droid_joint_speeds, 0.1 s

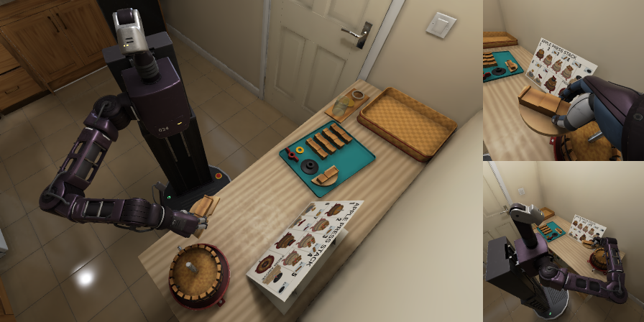R joints 79 46 -70 104 95 -59 26, 490 -40 307, -27 37 -89, 80 61 0, 24, tips 12 20 104, 20 57 105, 6 57 105, -8 36 47, -18 35 43. Torso joints 709. Base. Camera 798 -22 1066, -48 22 -85, 44 90 -2

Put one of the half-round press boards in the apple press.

[0.01, 0.29, 0.00, -0.06, -0.05, 0.07, 0.08, 0.88, 0.000, 0.000, 0.000, 0.000, 0.000, 0.000, 0.000, 0.000, 0.000, 0.000, 0.000, 0.000, 0.000, 0.000, 0.000, 0.000, 0.000, 0.000, 0.00]
